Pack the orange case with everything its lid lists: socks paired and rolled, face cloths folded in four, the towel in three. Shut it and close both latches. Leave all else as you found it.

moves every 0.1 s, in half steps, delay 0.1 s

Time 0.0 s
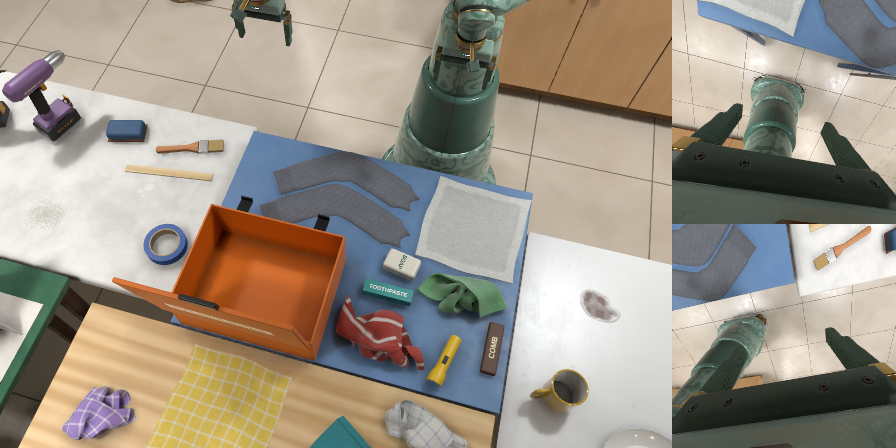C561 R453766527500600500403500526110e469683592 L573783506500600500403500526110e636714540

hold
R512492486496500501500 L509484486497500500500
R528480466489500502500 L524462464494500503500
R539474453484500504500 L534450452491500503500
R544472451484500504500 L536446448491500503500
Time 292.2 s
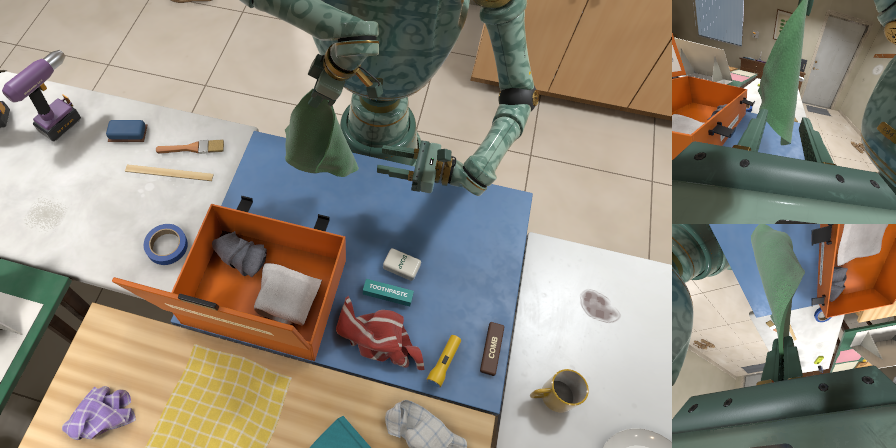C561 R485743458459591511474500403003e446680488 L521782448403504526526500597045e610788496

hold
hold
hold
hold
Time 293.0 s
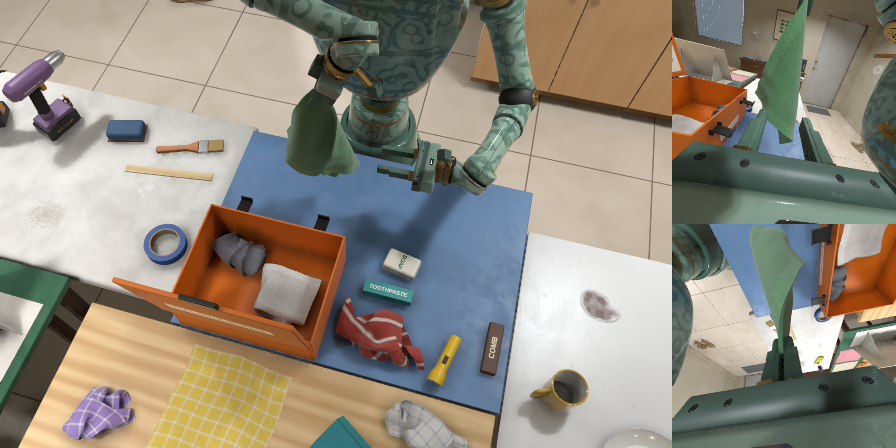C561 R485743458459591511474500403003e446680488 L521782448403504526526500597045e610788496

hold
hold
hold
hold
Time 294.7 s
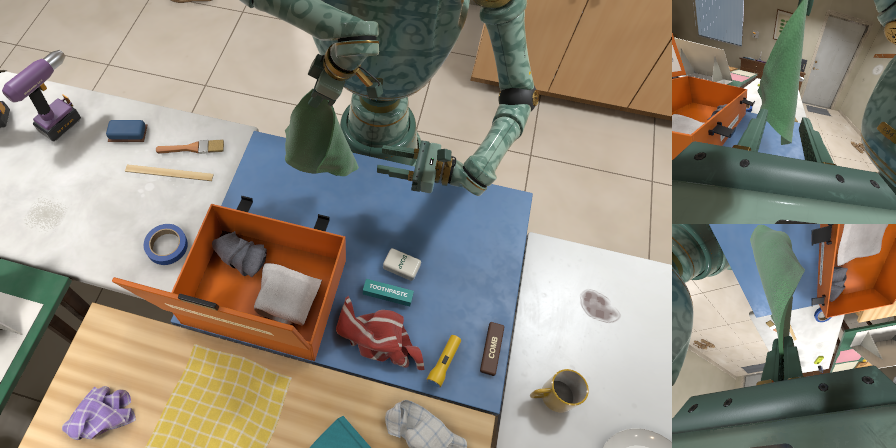C561 R485743458459591511474500403003e446680488 L521782448403504526526500597045e610788496

R499500496500474500500 L499500501
R497500494500470500500 L500500503500502500500
R499500496500468500500 L498500504500504500500
R499498496500468500500
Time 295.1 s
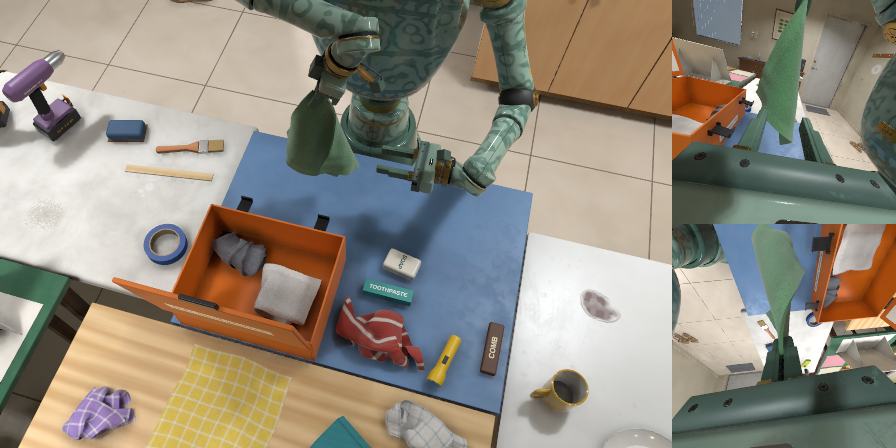C561 R485744457458591504490500401003e444682487 L521782448404503527527500596045e610788496

R499498496500468500500 L499498501500504500500
R499500496500468500500 L499498501
R500500494500468500500 L499500501499502499500
R500500494500468500500e483526494 L498500504499502499500
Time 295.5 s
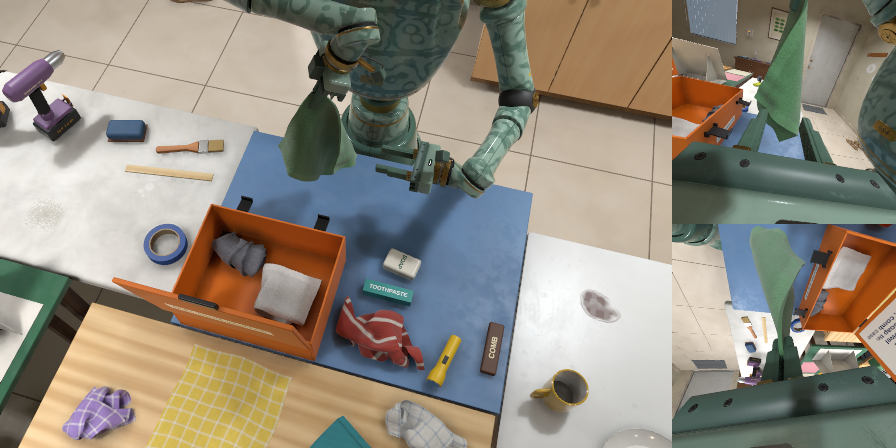C561 R484743455458591494515500401003e441685487 L521782448404504529529500596045e610788494

R499498496500468500500 L498500504500504500500
R499500496500468500500 L497500503501504499500
R497500494500468500500 L496498504
R500500494500468500500 L497498506499502499500
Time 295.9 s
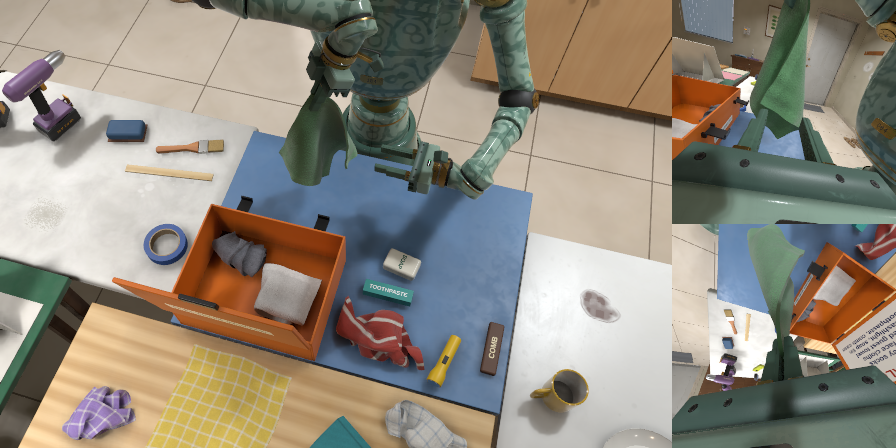C561 R484744454461591484538500408003e437690486 L520783449405504532532500595045e609787493

R502500496500468500500 L497500506499504499500
R500498494500468500500 L496500504500504500500
R499500496500468500500
R499500496500468500500 L496500504500504500500
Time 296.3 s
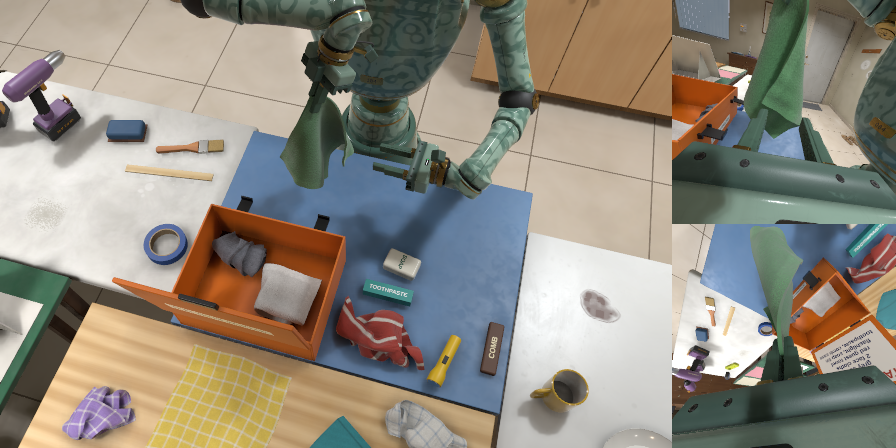C561 R484743453466591475560500420003e433695486 L519783450406505534534500594045e609787493

R500498494500468500500e483524502 L494500505
R500498494500468500500 L496500504499502499500
R500500497500468500500 L497500506499502499500
R502500496499468499500 L496498507500504500500
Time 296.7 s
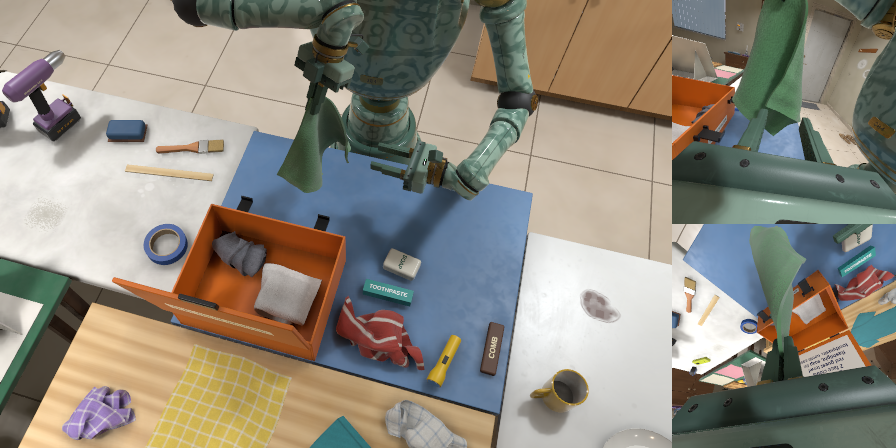C561 R484743451473591468577500437003e429701486 L518783451407506536536500593045e608787492

R500500494499468499500 L494498505500504500500
R502500496500468500500 L493500504
R502498496500470500500 L493500507500502500500
R502498496500468500500 L493500507500504500500
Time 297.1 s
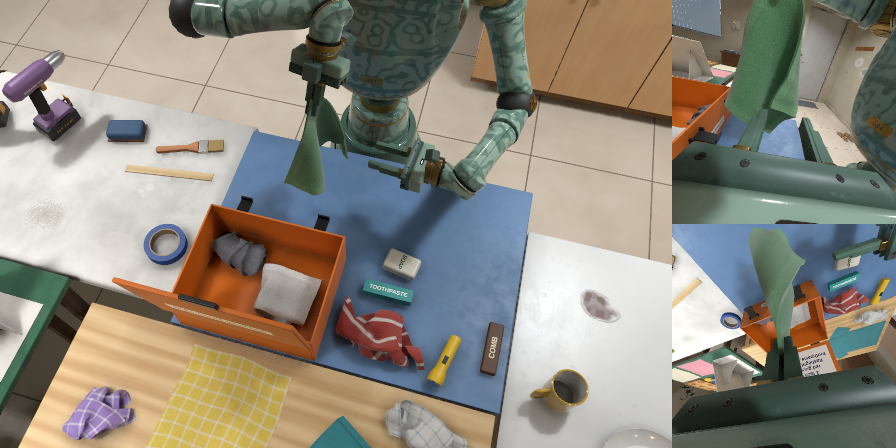C561 R484744450482591462591500458003e425710487 L517783452408506538538500593045e608787491

R500500497500468500500 L493500507499504499500
R499500496500470500500 L493500507
R500500497500468500500 L494500505500502500500
R503500497499468499500 L494500505500504500500
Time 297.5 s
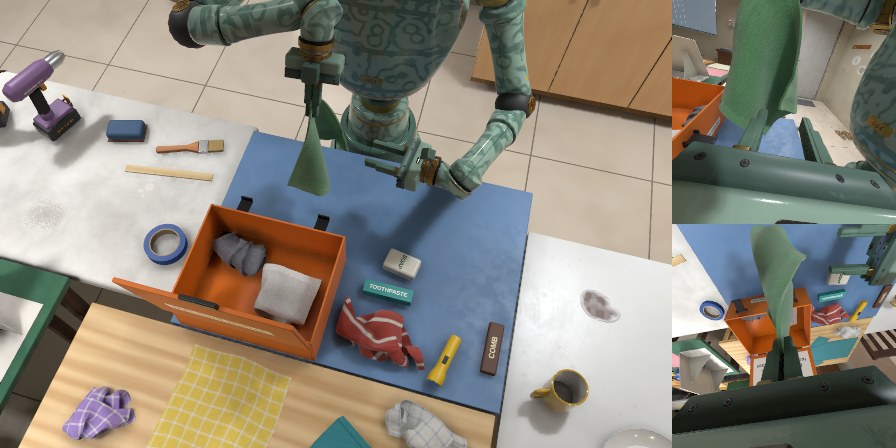C561 R484744449492591459598500480003e423718488 L515783453409507540540500592045e607787490

R503500497499472499500 L494500505
R500498497500482500500e501526501
R500498500
hold
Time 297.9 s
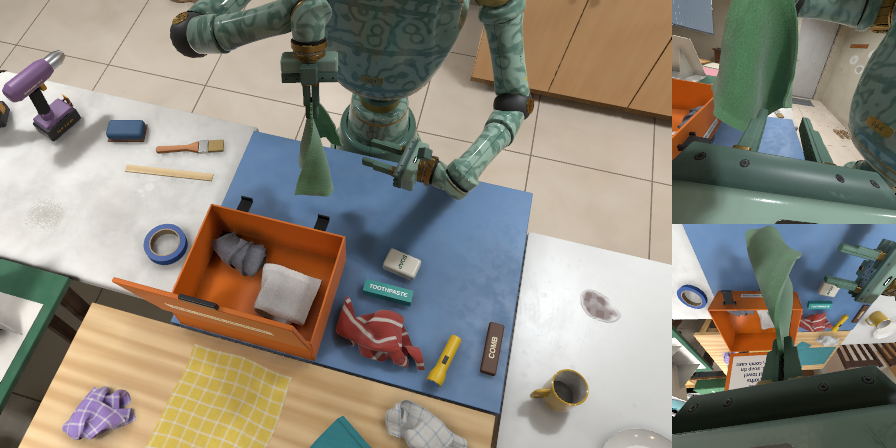C561 R484743448500591458600500500003e422726489 L514783454409507542542500591045e606787490

hold
hold
hold
hold
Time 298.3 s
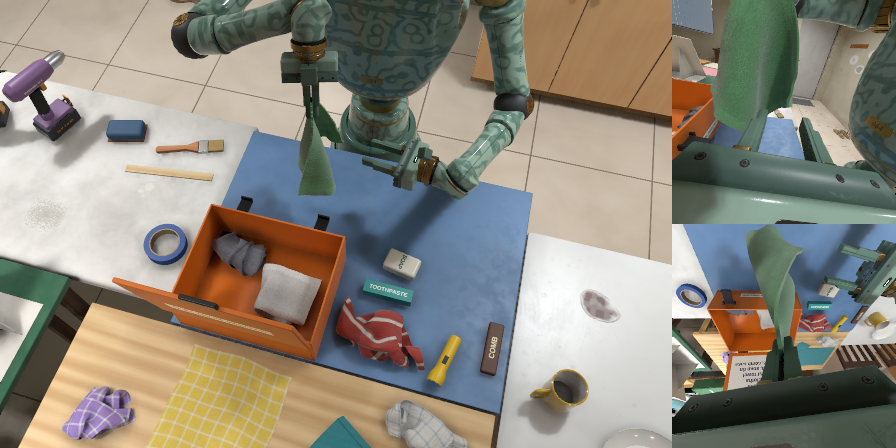C561 R484744448500591458600500500003e422726489 L514783454409507542542500591045e606787490

R501498501
hold
hold
hold
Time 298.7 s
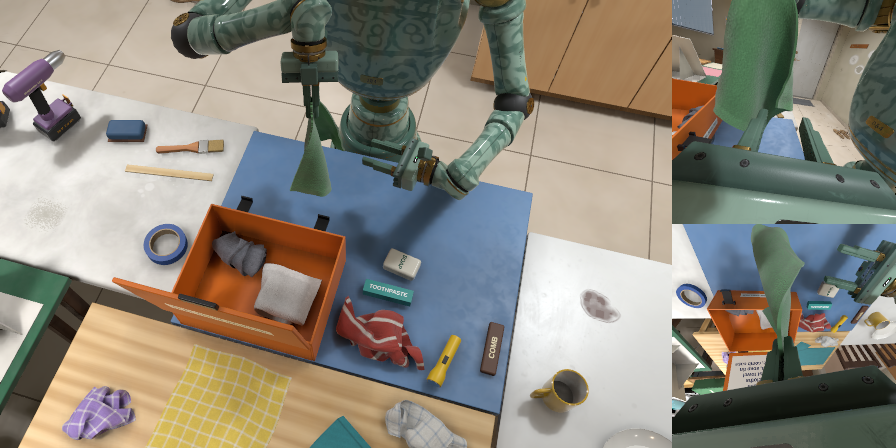C561 R485743448500591458600500500003e422726489 L514783454409507542542500591045e606787490

hold
hold
hold
hold
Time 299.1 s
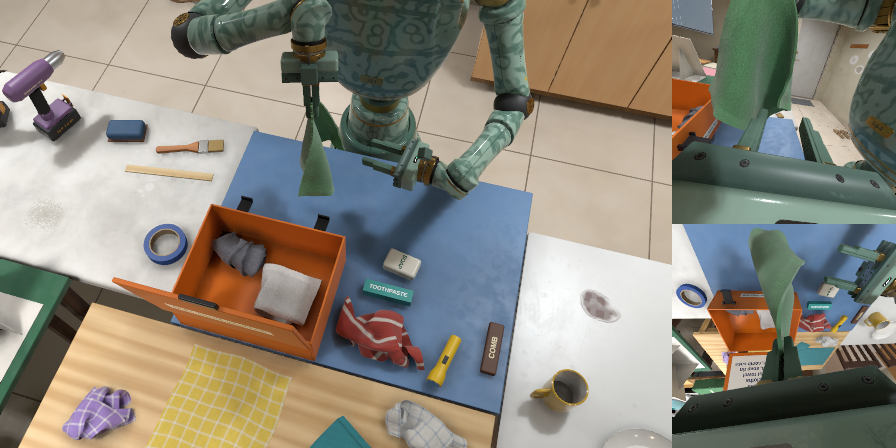C561 R485743448500591458600500500003e422726489 L514783454409507542542500591045e606787490

hold
hold
hold
hold
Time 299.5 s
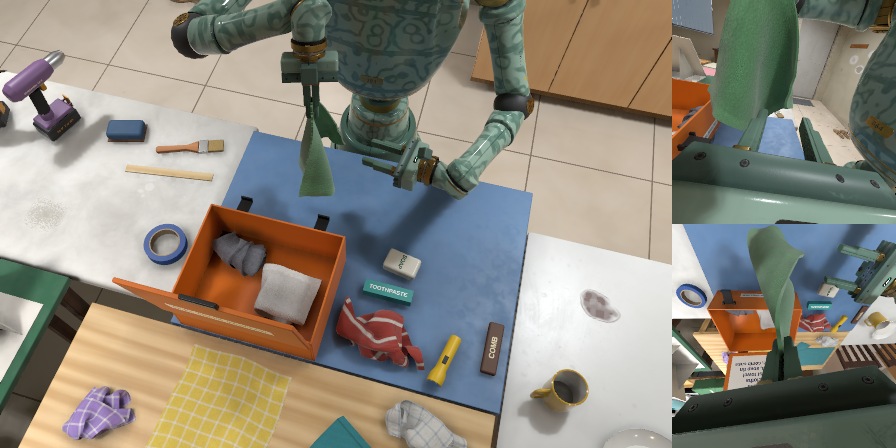C561 R485743448500591458600500500003e422726489 L514783454409507542542500591045e606787490

hold
hold
hold
hold
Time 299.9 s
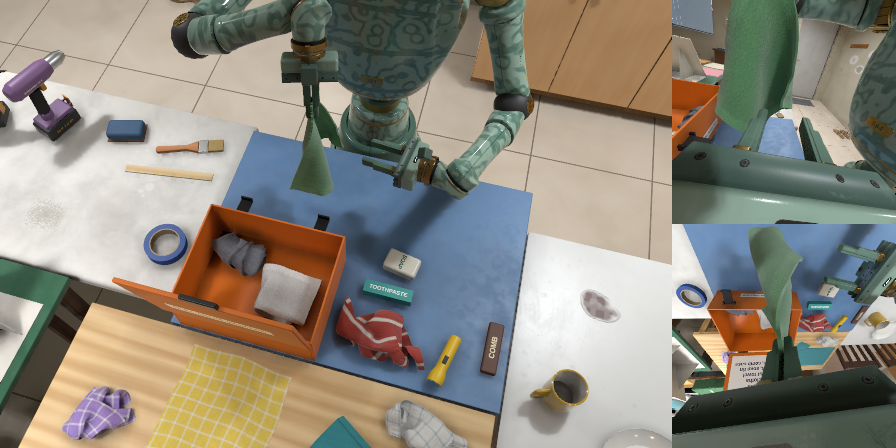C561 R485743448500591458600500500003e422726489 L514783454409507542542500591045e606787490

hold
hold
hold
hold
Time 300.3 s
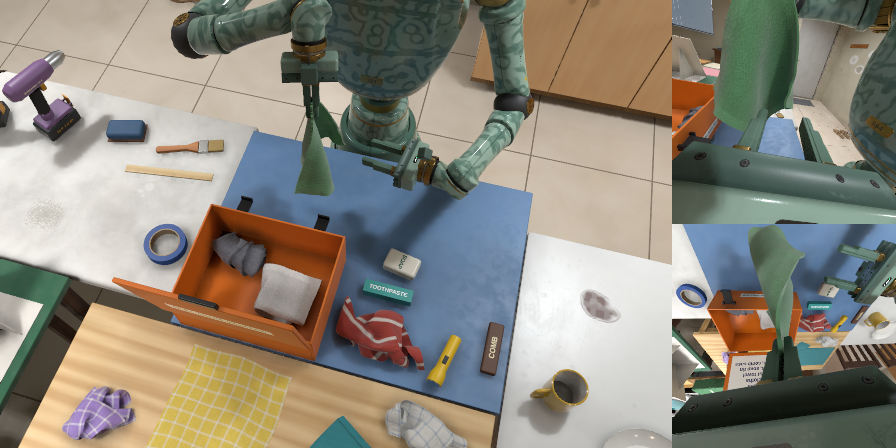C561 R485743448500591458600500500003e422726489 L514783454409507542542500591045e606787490

hold
hold
hold
hold
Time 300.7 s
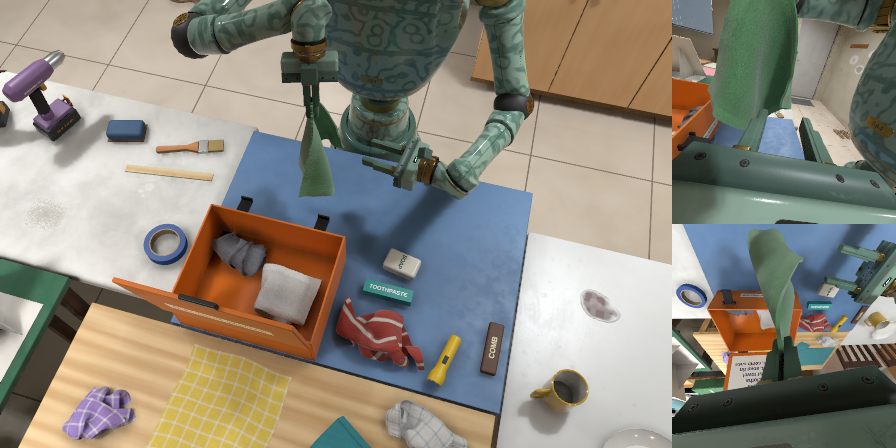C561 R485743448500591458600500500003e422726489 L514783454409507542542500591045e606787490

hold
hold
hold
hold
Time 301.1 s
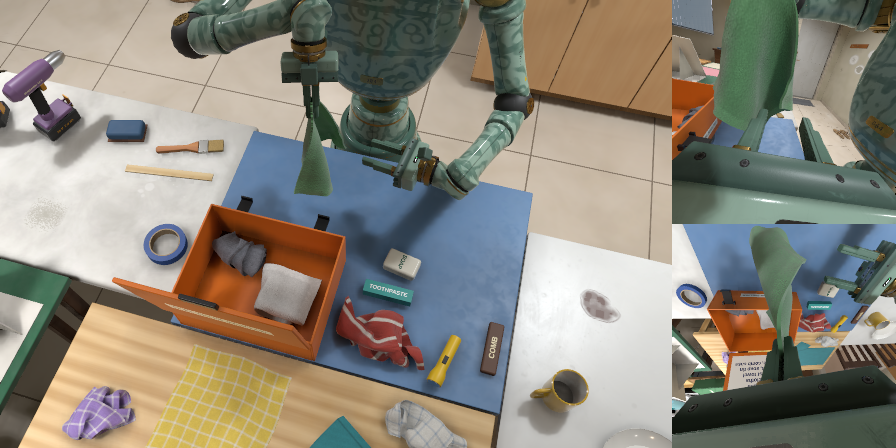C561 R485743448500591458600500500003e422726489 L514783454409507542542500591045e606787490

hold
hold
hold
hold
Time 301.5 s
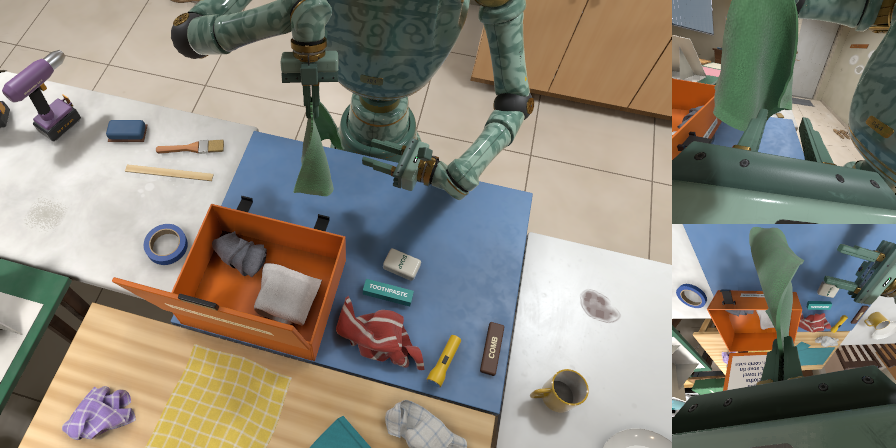C561 R485743448500591458600500500003e422726489 L514783454409507542542500591045e606787490

hold
hold
hold
hold
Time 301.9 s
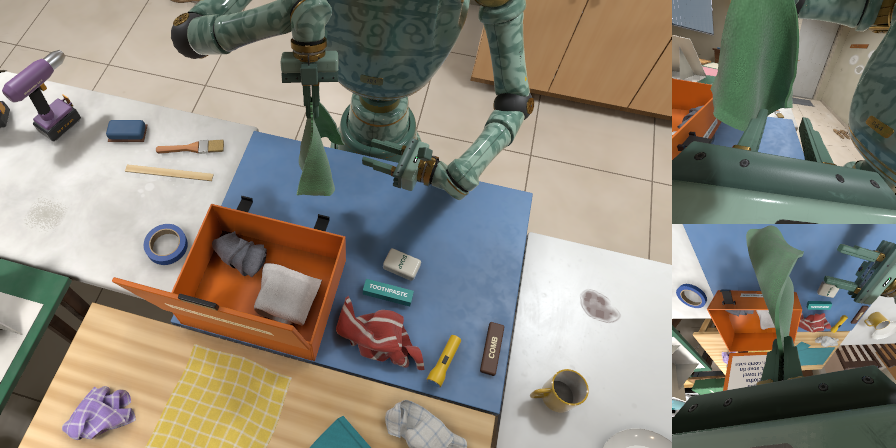C561 R485743448500591458600500500003e422726489 L514783454409507542542500591045e606787490

L478496512500504500500
L457492521500508500503
L451490524500510500500
L451492524501510499500
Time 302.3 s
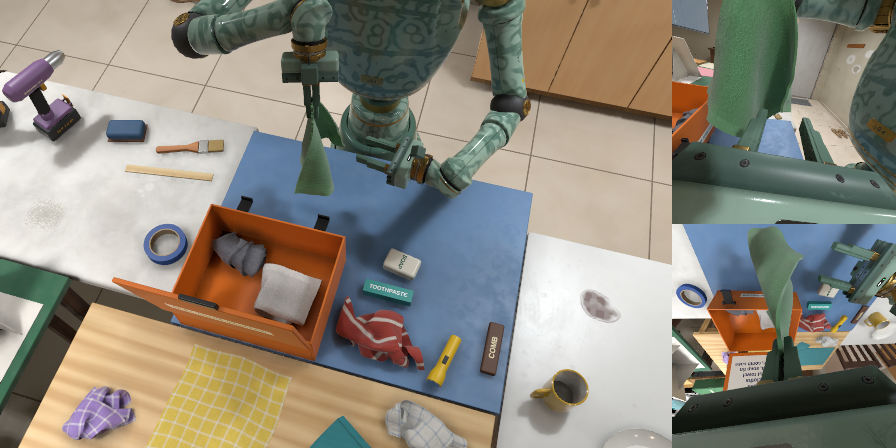C561 R485743448500591458600500500003e422726489 L510782456411506544544500590048e603787489

L454494524
L457500524500500500497
L458502525
L461502523
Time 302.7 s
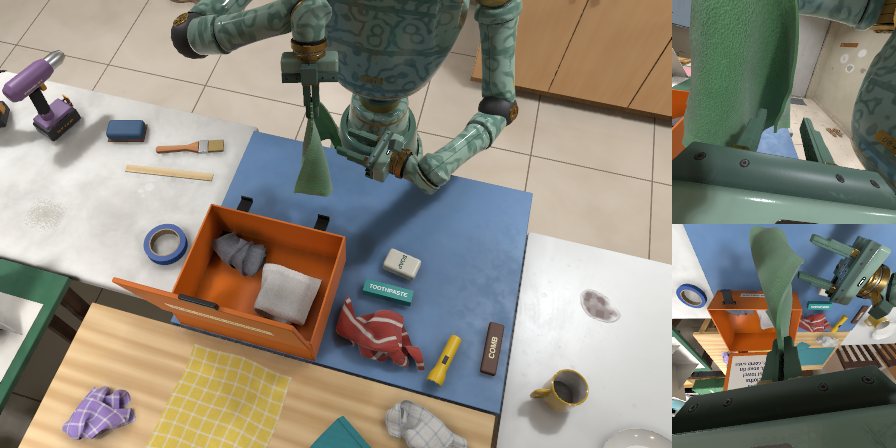C561 R485743448500591458600500500003e422726489 L499781461413507548548500587045e595788488

L475502515
hold
hold
L501498501500500500460
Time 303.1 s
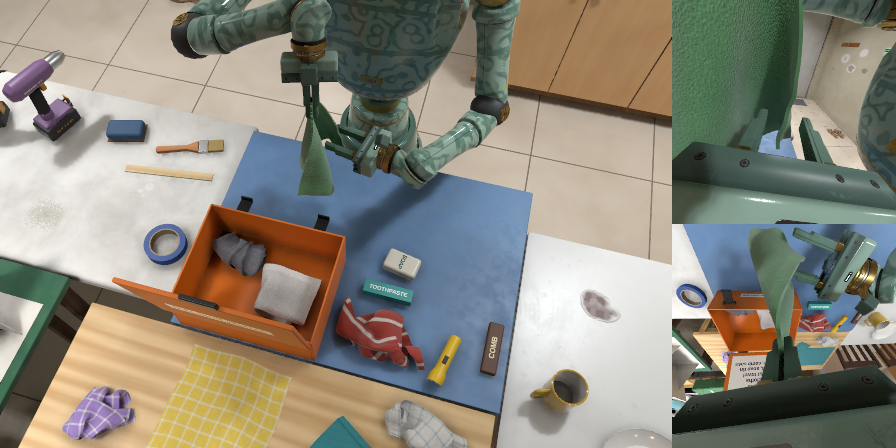C561 R485743448500591458600500500003e422726489 L493782464413507548548500588045e592789489

L500498500500500500460
L500500500500500500464
hold
hold
